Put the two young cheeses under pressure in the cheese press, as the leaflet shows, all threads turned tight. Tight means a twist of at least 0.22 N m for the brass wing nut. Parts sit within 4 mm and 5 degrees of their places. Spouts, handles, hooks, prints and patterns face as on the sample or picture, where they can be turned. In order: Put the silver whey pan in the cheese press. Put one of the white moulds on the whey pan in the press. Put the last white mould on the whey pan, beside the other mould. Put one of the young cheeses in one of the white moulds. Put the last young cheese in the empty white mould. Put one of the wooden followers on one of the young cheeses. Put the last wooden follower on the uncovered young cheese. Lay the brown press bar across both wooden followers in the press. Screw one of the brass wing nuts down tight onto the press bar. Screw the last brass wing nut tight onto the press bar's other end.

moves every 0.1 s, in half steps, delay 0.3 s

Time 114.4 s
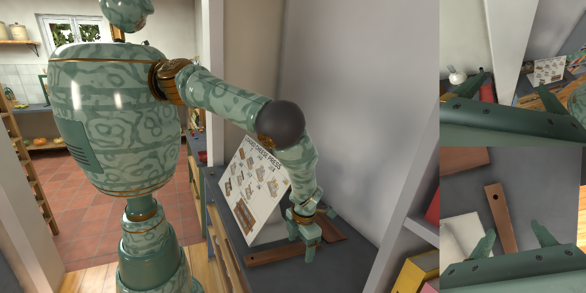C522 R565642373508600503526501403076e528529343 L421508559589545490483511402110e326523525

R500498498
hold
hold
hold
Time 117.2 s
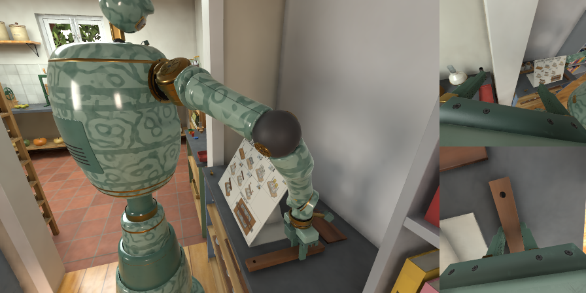C522 R565646373509600502525500403031e528532344 L421508559589545490483511402110e326523525

R594466511497528503500
R594462517498530502500
R588456528498532500500
R579450541500534500500
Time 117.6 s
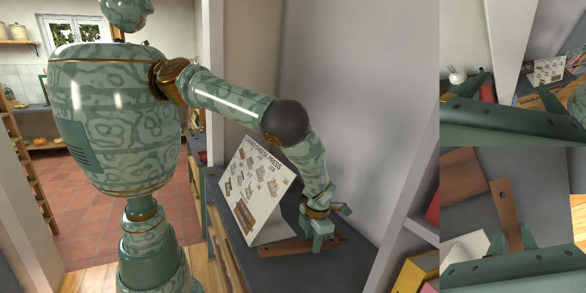C522 R577639374507600501512500401031e533530348 L421508559589545490483511402110e326523525

R561442555498534498500
R540436569498532498500
R515436577498530498500
R496436581499528496500
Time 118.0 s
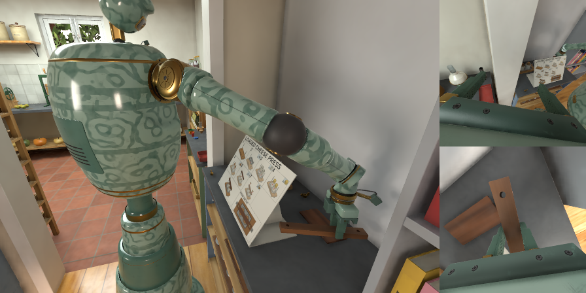C522 R597629380504600499487499401031e536539357 L421508559589545490483511402110e326523525

R484440580499524496500
R475442581498524498500
R471448584498524498500
R468452585499522496500
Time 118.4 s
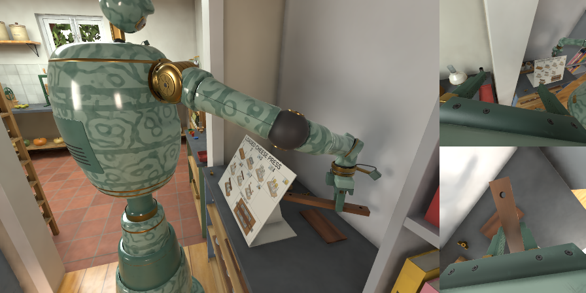C522 R601615397506600496464499407031e540537362 L421508559589545490483511402110e326523525

R469460589497524495500
R472470594497526497500
R476486597498530498500
R479500600500534498500
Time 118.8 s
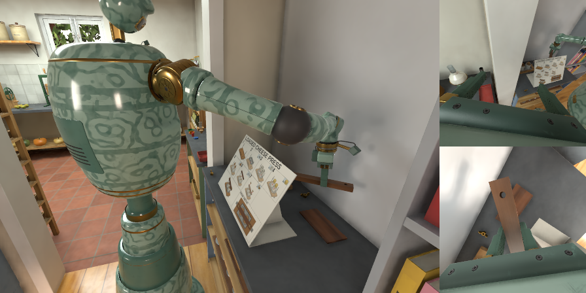C522 R595604415508599494448499414031e542536366 L421508559589545490483511402110e326523525

R479506600500534498500
R476508597502536498500
R474508595504536499500
R471510598504536499500
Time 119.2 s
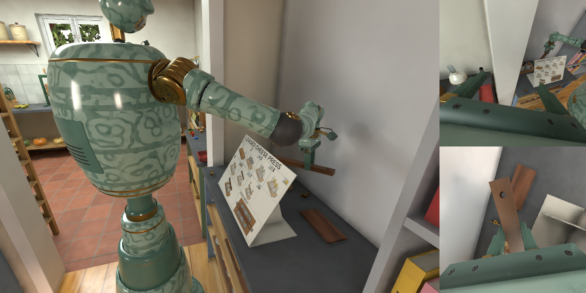C522 R589600436508599490430498429031e544544382 L421508559589545490483511402110e326523525

R471512598504534499500
R472514596504532499500
R474516588504528499500
R476516577504524499500
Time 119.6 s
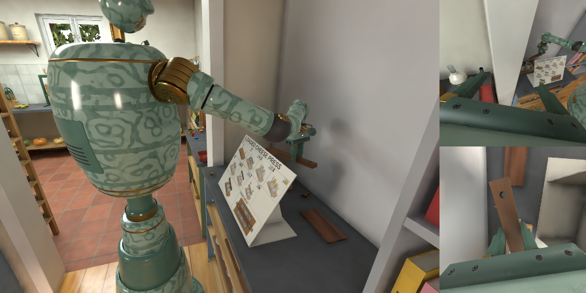C522 R584602458505599490413499451031e542548403 L421508559589545490483511402110e326523525

R483516556502516498500
R492514535502508498500
R496508516
hold
